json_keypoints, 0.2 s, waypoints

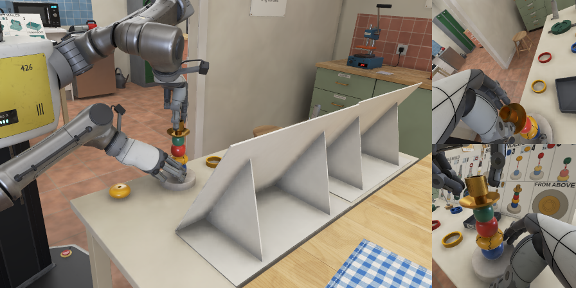R 558 127 40, 2 65 -76, 100 0 3, 77, tips 11 4 134, 26 98 136, 8 97 135, -11 43 72. L 573 156 179, 0 0 -100, 48 -88 0, 33, tips 15 -26 134, 26 -76 136, 7 -75 135, -11 -44 72. Base. Camera 1055 -493 473, -45 80 -40, 86 51 5
{"right": {"points": [555.3, 49.0, 131.7, 509.2, 126.6, 38.9, 606.4, 126.8, 41.7], "thumb": [11.0, 4.2, 134.1], "index": [25.5, 97.9, 135.8], "middle": [8.3, 97.4, 135.1], "ring": [-10.9, 43.5, 71.7]}, "left": {"points": [572.5, 155.8, 298.7, 585.4, 132.5, 178.8, 560.0, 179.1, 178.7], "thumb": [14.5, -26.1, 134.3], "index": [25.7, -75.5, 135.7], "middle": [6.5, -75.3, 135.4], "ring": [-10.7, -43.6, 71.6]}, "base": [0.0, 0.0, 0.000]}

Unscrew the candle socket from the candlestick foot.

{"right": {"points": [557.8, 50.3, 124.9, 509.1, 126.6, 32.2, 606.5, 126.8, 32.4], "thumb": [11.1, 4.1, 134.1], "index": [25.5, 98.1, 135.8], "middle": [2.5, 98.0, 136.9], "ring": [-10.4, 43.4, 71.5]}, "left": {"points": [573.1, 156.1, 298.6, 586.0, 132.7, 178.6, 560.6, 179.4, 178.5], "thumb": [14.6, -27.0, 134.3], "index": [25.7, -74.0, 135.7], "middle": [6.5, -74.4, 135.4], "ring": [-10.8, -44.4, 71.4]}, "base": [0.1, -0.7, 0.000]}
